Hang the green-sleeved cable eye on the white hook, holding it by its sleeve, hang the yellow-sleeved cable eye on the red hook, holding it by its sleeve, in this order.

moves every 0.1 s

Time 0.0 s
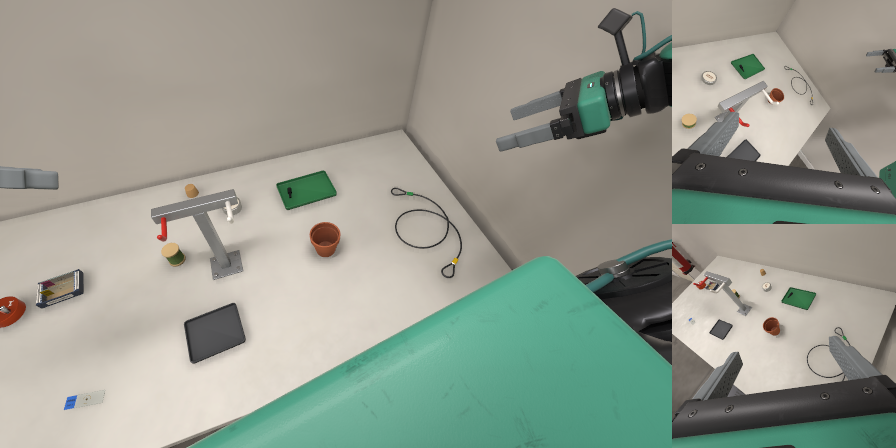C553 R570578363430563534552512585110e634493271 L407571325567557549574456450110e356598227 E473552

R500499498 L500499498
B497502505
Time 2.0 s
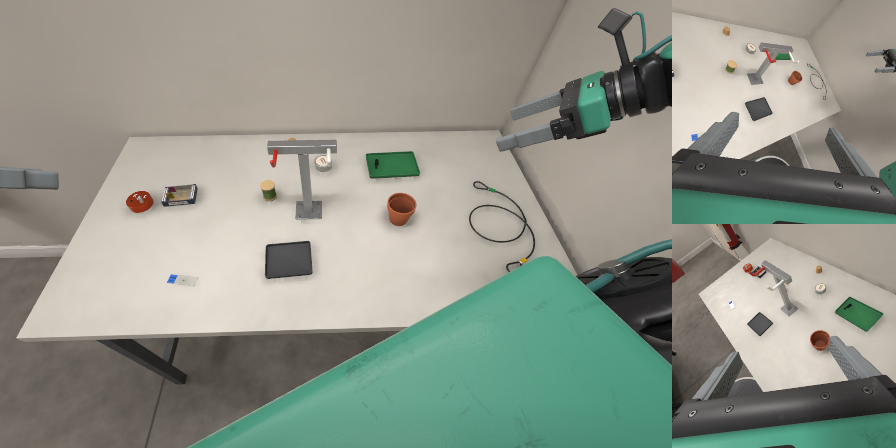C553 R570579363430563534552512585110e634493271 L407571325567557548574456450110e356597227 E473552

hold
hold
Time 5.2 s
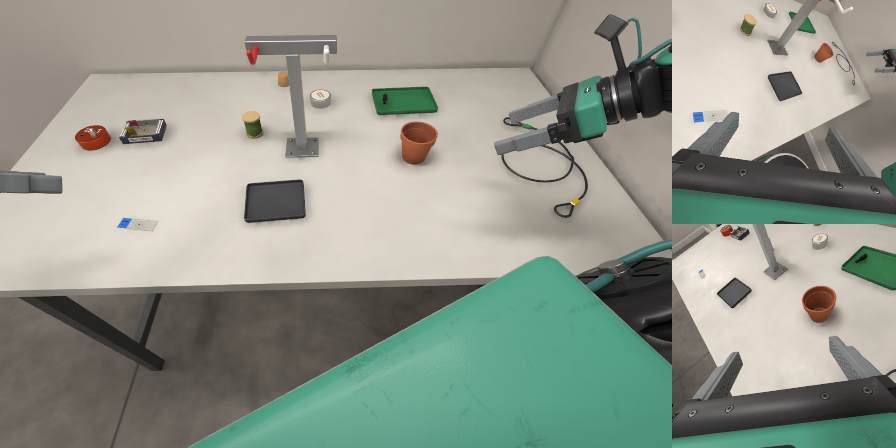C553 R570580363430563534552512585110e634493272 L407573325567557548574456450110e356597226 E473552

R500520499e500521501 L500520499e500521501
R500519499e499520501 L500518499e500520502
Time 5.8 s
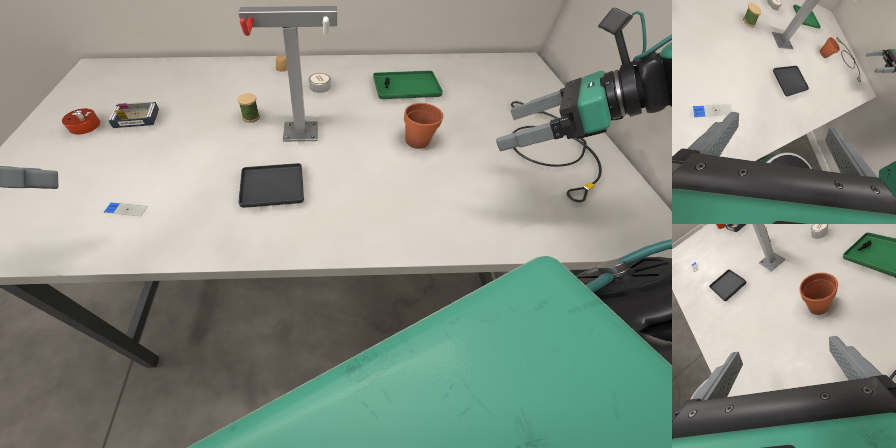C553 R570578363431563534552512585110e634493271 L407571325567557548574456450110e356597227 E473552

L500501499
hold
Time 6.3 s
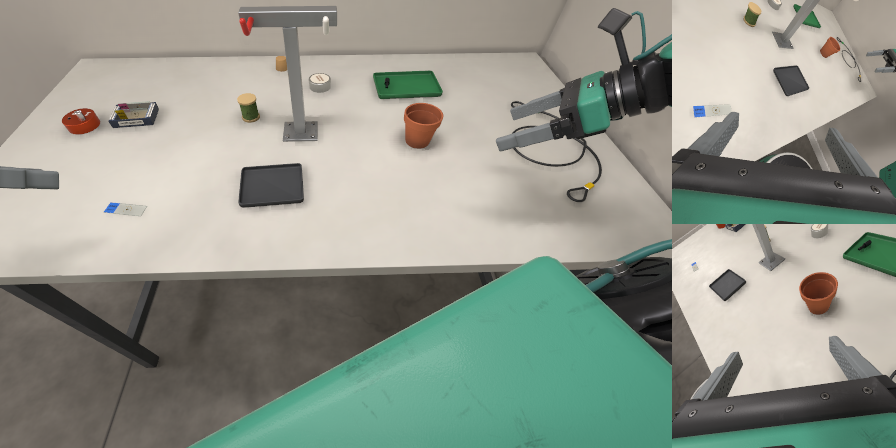C553 R570578363430563534552512585110e634493272 L407571325567557548574456450110e356598227 E473552

E488486
E466463
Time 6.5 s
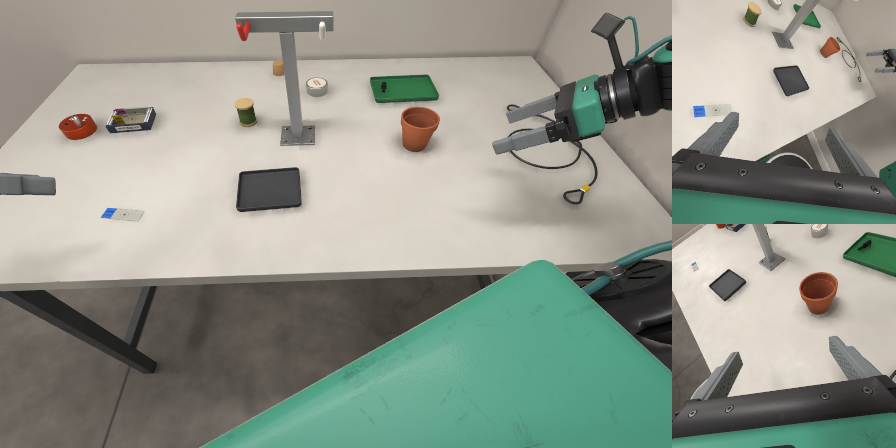C551 R567579364430563532550512586110e633494274 L405572323565557550575456452110e356598224 E472551

E446441
E441437
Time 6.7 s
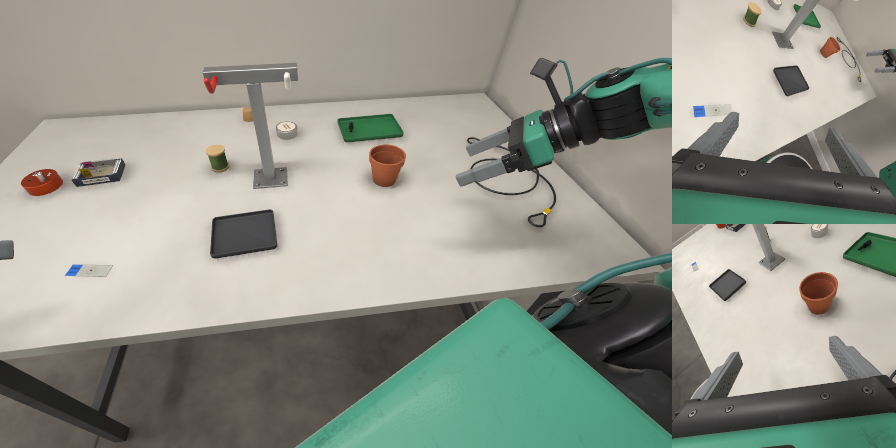C546 R556581368427563526543512590110e629495283 L397574313561557555579456458110e357600211 E467546

E457453
hold
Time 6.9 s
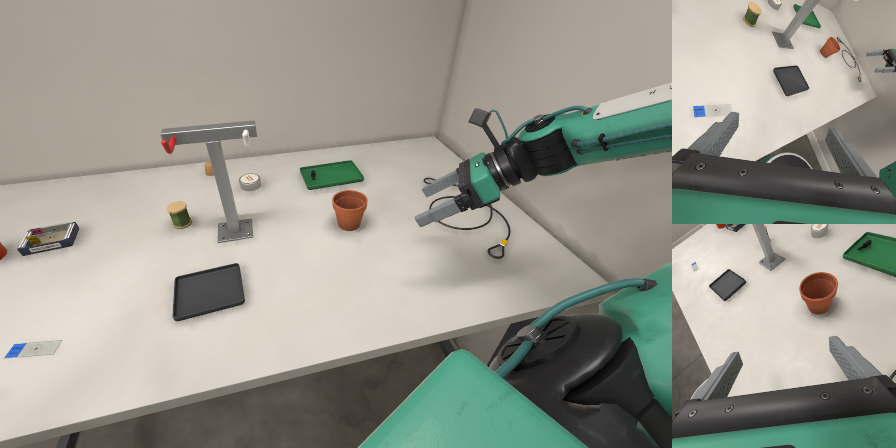C538 R537584372424563517531512594110e620499298 L387577297553557563584456469110e360603190 E459538

hold
hold
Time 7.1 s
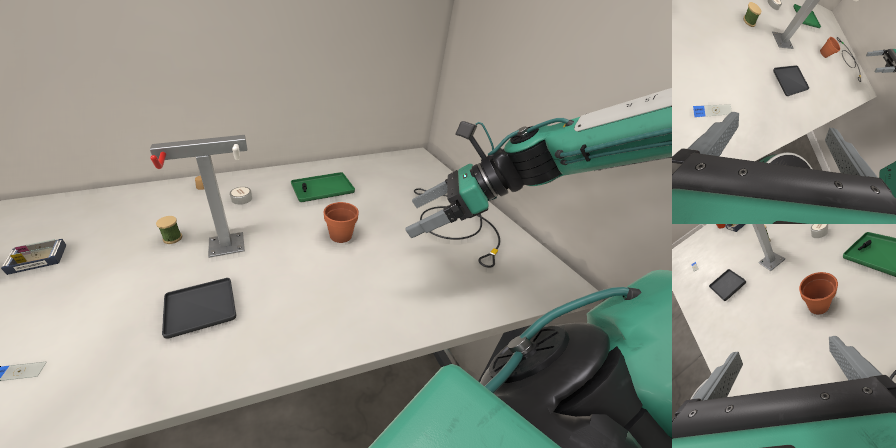C537 R534584373424563515529512595110e619499300 L386577295552557564584456470110e361604187 E458537

hold
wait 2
R504500507500500498460
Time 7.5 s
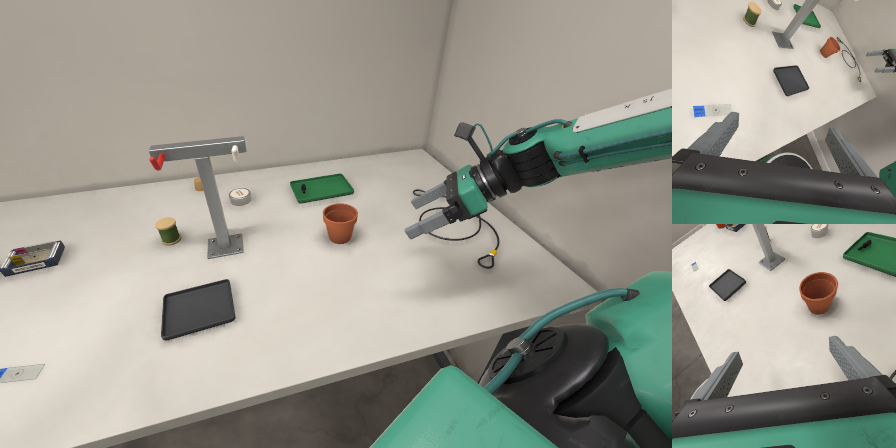C537 R534585373424563515529512595110e619499300 L386577295552557564585456470110e361604187 E458537

R509501517500499496460
R513503528501498494460
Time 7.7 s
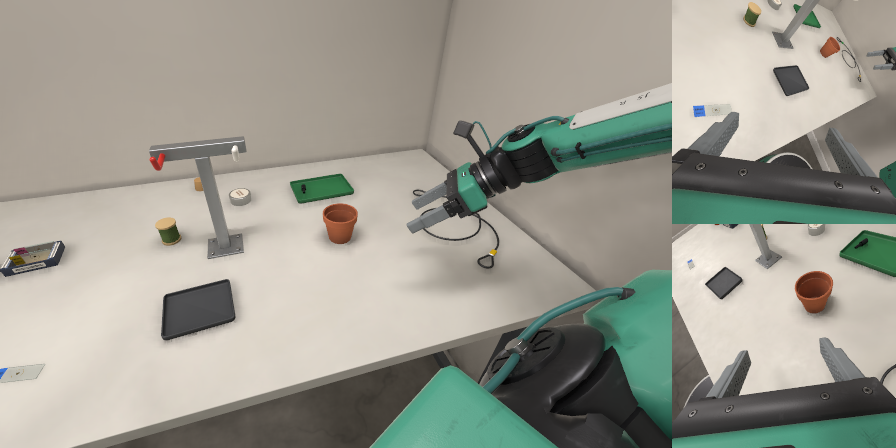C537 R536585376426565515529511595077e618498302 L386577295552557564585456470110e361604187 E458537

R516504535501498492467
R519505543501498491500e481497531
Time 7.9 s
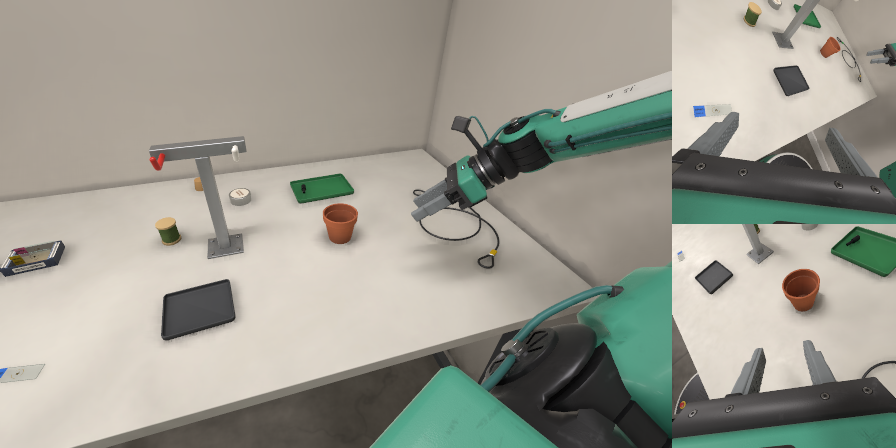C537 R539586383429569514528509596043e615498307 L386577295552557564585456470110e361604187 E458537

R521505548501498490500
R522506550500498489500
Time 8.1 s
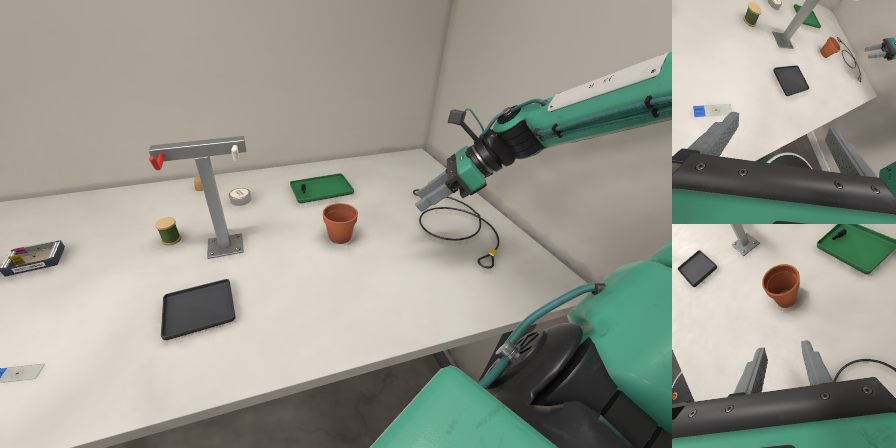C537 R543587393434574513526506596044e611498314 L386577295552557564585456470110e361603187 E458537

R523507550500498489500
R524508550500498489500e477509539 L500499498
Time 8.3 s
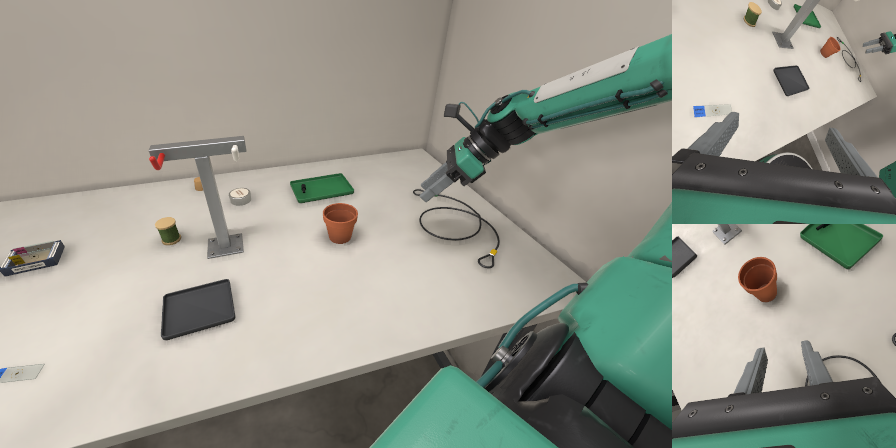C537 R548588404440579512525505597044e607499322 L386577294552557564585456470110e361603187 E458537

R524508550500499489500
R525507550500499489500
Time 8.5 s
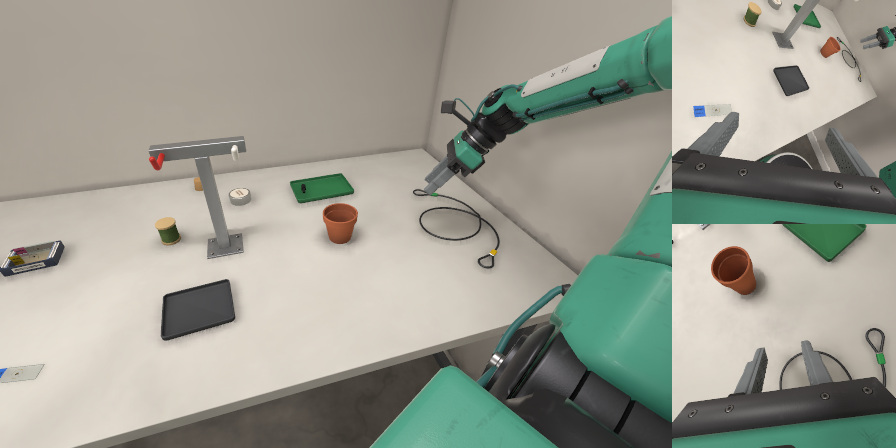C537 R553590415446584510524503597044e602501329 L386577294552557564585456470110e361603187 E458537

R526508549500499489500
R529508547499500489500e474521537
